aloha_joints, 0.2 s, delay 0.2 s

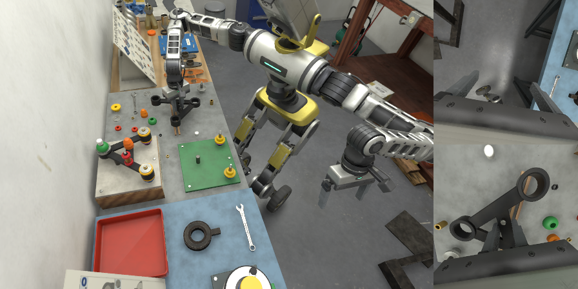R joints 83 78 -96 127 -99 81 -36, 330 -304 67, 0 1 -100, 100 -7 0, 26. L joints 134 98 -114 129 -98 109 -92, 303 433 209, 13 22 -97, 87 -50 0, 110. Torso joints 324. Base. Camera 793 411 836, -45 -44 -78, -73 68 3
[2.334, 1.716, -1.988, 2.247, -1.707, 1.901, -1.608, 1.00, 1.455, 1.358, -1.681, 2.214, -1.721, 1.405, -0.627, 0.24, 0.324, 0.000, 0.000, 0.000]

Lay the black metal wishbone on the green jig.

[2.335, 1.720, -1.986, 2.247, -1.707, 1.903, -1.611, 1.00, 1.573, 1.261, -1.723, 2.238, -1.666, 1.451, -0.818, 0.00, 0.323, 0.000, 0.000, 0.000]
